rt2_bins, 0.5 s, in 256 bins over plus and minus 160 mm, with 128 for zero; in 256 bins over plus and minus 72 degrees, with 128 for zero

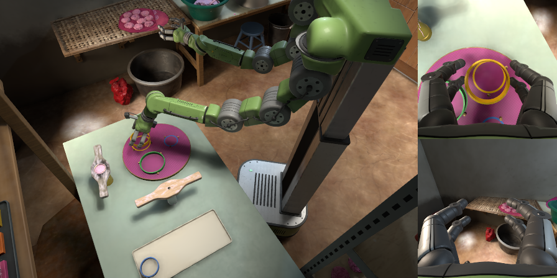R 708 -412 281, 85 -52 0, -52 -85 0, 69, tips 18 -43 147, 18 43 146, -18 42 146, -18 -42 146. L 720 160 75, 48 10 -87, 18 -98 -1, 79, tips 18 48 147, 18 -48 146, -18 -50 147, -18 50 146. Base. Camera 264 848 1071, 10 -59 -80, -98 -17 0

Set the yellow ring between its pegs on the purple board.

0 128 128 128 128 128 128 113 128 128 128 128 128 128 128 128 128 128 128 128 129 127 127 128 128 127 95 128 128 128 128 128 128 128 129 127 128 126 128 128 128 128
